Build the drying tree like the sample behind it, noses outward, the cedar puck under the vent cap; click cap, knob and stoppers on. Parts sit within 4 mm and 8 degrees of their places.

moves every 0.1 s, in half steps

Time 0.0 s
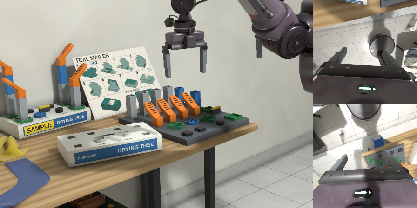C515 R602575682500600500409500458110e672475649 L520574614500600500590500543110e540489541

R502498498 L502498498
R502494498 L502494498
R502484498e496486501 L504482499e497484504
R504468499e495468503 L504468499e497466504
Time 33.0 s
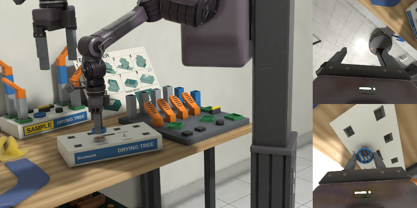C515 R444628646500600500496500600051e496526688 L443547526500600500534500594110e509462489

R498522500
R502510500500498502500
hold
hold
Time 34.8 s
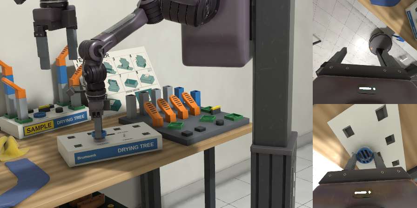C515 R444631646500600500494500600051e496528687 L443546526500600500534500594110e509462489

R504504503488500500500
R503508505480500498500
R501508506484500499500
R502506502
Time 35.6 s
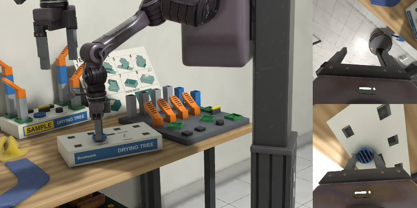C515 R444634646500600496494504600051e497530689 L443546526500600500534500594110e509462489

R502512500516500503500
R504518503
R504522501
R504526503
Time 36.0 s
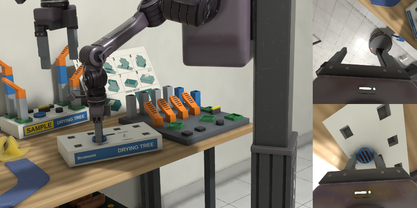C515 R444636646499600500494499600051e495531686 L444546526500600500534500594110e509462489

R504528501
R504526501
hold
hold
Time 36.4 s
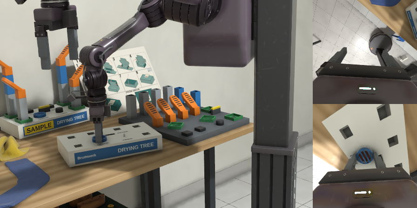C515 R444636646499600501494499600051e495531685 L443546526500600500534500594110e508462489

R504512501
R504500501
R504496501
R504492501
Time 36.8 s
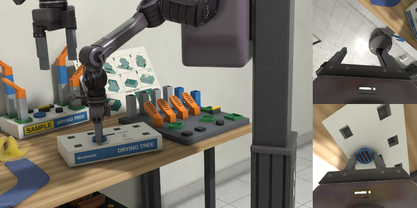C515 R444636646499600500494499600051e496531686 L442547526500600500534500594110e508462489

Re496490497
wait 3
R504492501500500500510
R504492501500500500509
hold
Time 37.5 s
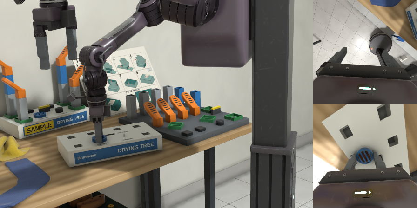C515 R444636646499600501494499600051e495530686 L443546526500600500534500594110e509462489

hold
hold
R504496501
R504496503
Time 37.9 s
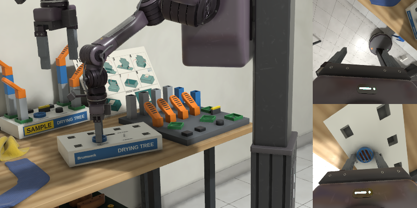C515 R444635646499600500494500600060e495529686 L443546526500600500534500594110e509462489

R509476506
R522456512500502498500
R550452527500504500500
R580456543500504500483
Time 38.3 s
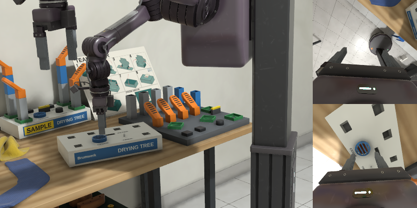C515 R449627649500600501495499600060e499525693 L443547526500600500534500594110e509462489

R595472550498504500500
R598488552498504500500
R598498552500504498500
R596500552500506498500
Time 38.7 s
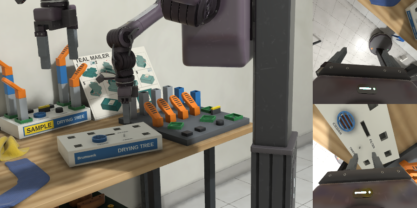C515 R471623660500600500498500600043e516522709 L443546526500600500534500594110e509462489

R596502552500506500500
R600504553500504500500
R600502553500504500500e599488538
R598502552500506498500
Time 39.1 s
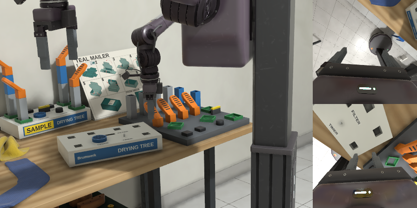C515 R492624672499600500502500600043e537520719 L443546526500600500534500594110e509462489

R596502552500506500500
R598502552500506500500
R599502550
R596502552500504498500
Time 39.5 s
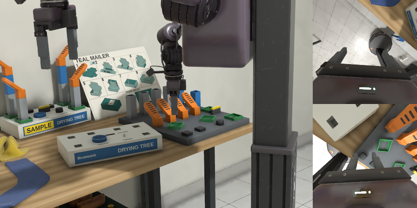C515 R514624683499600500506500600043e566519722 L443546526500600500534500594110e509462489

R596502552500506498500
R596502552500506500500
R596504552500506500500
R597508550
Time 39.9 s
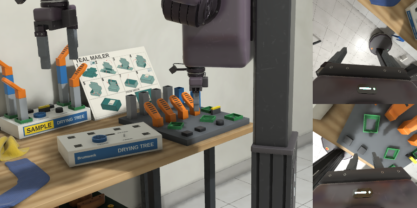C515 R535625695500600500511500599043e596516712 L443546527500600500534500594110e509462489

R595518550500504500500e591484437
R589530546500504500500e564486449
R567540534502504500500e531492473
R543544522e497494504
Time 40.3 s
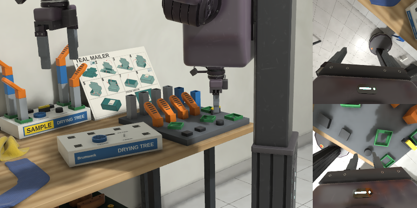C515 R554632704500600500514500599043e610513701 L443546526500600500534500594110e508462490

R520536512e480494519
R508524503e481496517
R502510500e488496510
Re498500502
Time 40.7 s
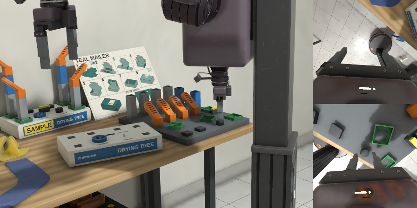C515 R556638706500600500514500599043e607512704 L443546527500600500534500594110e508462490

hold
hold
hold
hold
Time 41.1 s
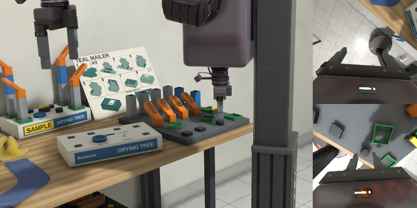C515 R556637706500600500514500599043e607512704 L443546526500600500534500594110e508462490

R498500498
R497500495
hold
hold
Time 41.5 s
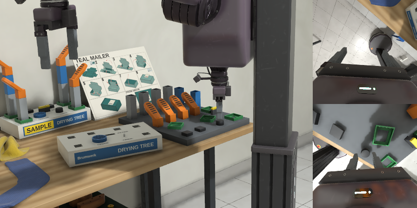C515 R556638706500600500514500599043e607512705 L443546527500600500534500594110e508462490

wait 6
R504500499
hold
hold
hold
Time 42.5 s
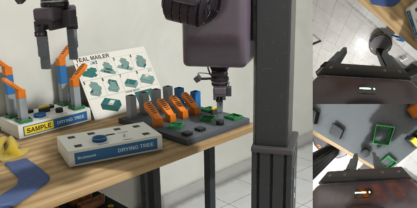C515 R556638706500600500514500599043e607512704 L443546527500600500534500594110e508462490

R502512500e483498513
R504526501e464498528
R504532501e460500529
R502528500e465504524
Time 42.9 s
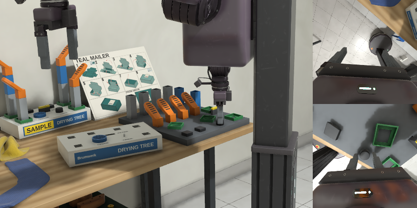C515 R556643706500600500514500599043e601512709 L443546527500600500534500594110e508462489

R502514498e477500514
Re493500505
R502498498
R500498500500500500460
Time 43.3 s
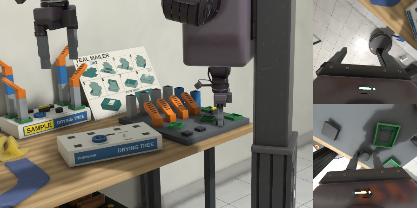C515 R556645706500600500514500599043e598512711 L443546526500600500534500594110e508462489

R500500500500500500460
R500500500500500500460
hold
R502498498500500500467
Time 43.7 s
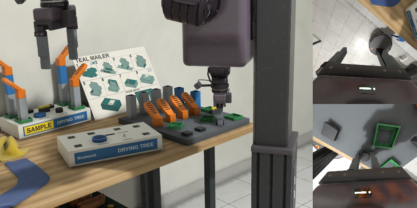C515 R556645706500600500514500599031e598512711 L443546527500600500534500594110e508462489

hold
R500494498
R495476495
R486456489
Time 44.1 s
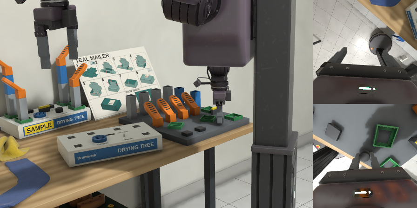C515 R555641705500600500514500599031e599511710 L443546527500600500534500594110e508462489

R462446475
R438446460
R423456454
R417470451
